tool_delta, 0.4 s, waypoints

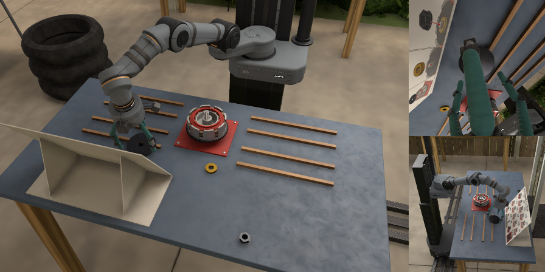R -239 856 842, 5 98 19, -79 -7 60, 116. Base. Camera 893, -1 70 71, 100 2 0

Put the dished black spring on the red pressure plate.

R500500519501499500500
